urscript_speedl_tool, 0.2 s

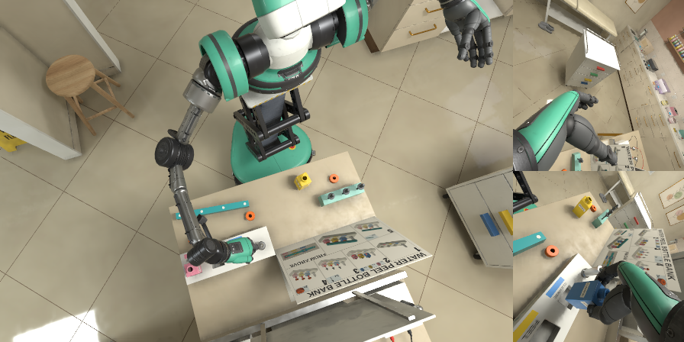R -53 963 -13, 0 96 -27, 94 10 33, 38, tips 15 20 124, 23 73 125, 6 73 125, -10 43 56, -22 42 51. L 521 566 440, 4 34 -94, -88 -44 -20, 96, tips 15 12 123, 21 -106 124, 4 -106 125, -13 -107 122, -28 -104 102. Base. Camera 1110, 0 96 27, 100 0 0

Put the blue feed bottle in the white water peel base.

speedl(in_tool([-0.002, -0.010, 0.066, 0.00, 0.00, 0.00]), a=5) # right
rq_move(194) # right
set_thumb([0.000, 0.000, 0.000]) # right
set_index([0.000, 0.000, 0.000]) # right
set_middle([0.000, 0.000, 0.000]) # right
set_ring([0.000, 0.000, 0.000]) # right
set_little([0.000, 0.000, 0.000]) # right
speedl(in_tool([0.000, 0.000, 0.000, 0.00, 0.00, 0.00]), a=5) # left
rq_move(0) # left
set_thumb([0.000, 0.000, 0.000]) # left
set_index([0.000, 0.000, 0.000]) # left
set_middle([0.000, 0.000, 0.000]) # left
set_ring([0.000, 0.000, 0.000]) # left
set_little([0.000, 0.000, 0.000]) # left
set_base([0.000, 0.000, 0.00])
